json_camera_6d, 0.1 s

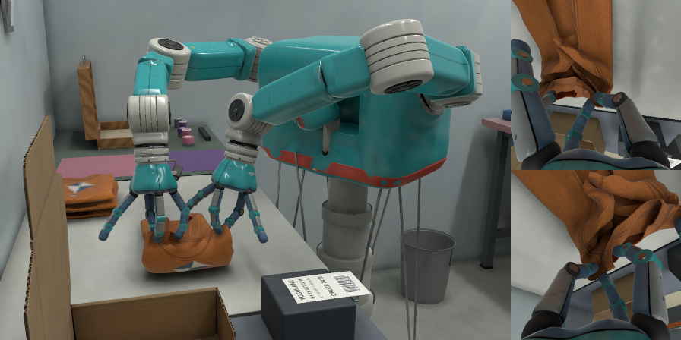R -176 115 993, 5 100 3, 41 1 -91, 1, tips 0 -4 122, 40 0 123, 0 10 122, -90 0 113. L -60 106 1028, -24 97 5, 58 10 81, 1, tips 0 5 122, 96 0 108, 0 -9 123, -92 0 112. Base. Camera 484, 0 -96 -28
{"right": {"position": [-0.176, 0.115, 0.993], "rotation": [0.911, -0.057, 0.409, 0.410, 0.008, -0.912], "gripper": 0.001, "thumb": [0.000, -0.004, 0.122], "index": [0.040, 0.000, 0.123], "middle": [0.000, 0.010, 0.122], "ring": [-0.090, 0.000, 0.113]}, "left": {"position": [-0.060, 0.106, 1.028], "rotation": [-0.775, -0.226, 0.590, 0.584, 0.101, 0.805], "gripper": 0.001, "thumb": [0.000, 0.005, 0.122], "index": [0.096, 0.000, 0.108], "middle": [0.000, -0.009, 0.123], "ring": [-0.092, 0.000, 0.112]}, "base": [0.000, 0.000, 0.000]}

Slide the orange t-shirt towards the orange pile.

{"right": {"position": [-0.182, 0.100, 1.001], "rotation": [0.918, -0.050, 0.393, 0.392, -0.017, -0.920], "gripper": 0.000, "thumb": [0.000, 0.001, 0.118], "index": [0.039, 0.000, 0.123], "middle": [0.000, 0.000, 0.118], "ring": [-0.090, 0.000, 0.113]}, "left": {"position": [-0.061, 0.092, 1.034], "rotation": [-0.775, -0.231, 0.588, 0.585, 0.093, 0.806], "gripper": 0.000, "thumb": [0.000, 0.000, 0.118], "index": [0.096, 0.000, 0.108], "middle": [0.000, 0.000, 0.118], "ring": [-0.096, 0.000, 0.109]}, "base": [0.000, 0.000, 0.000]}
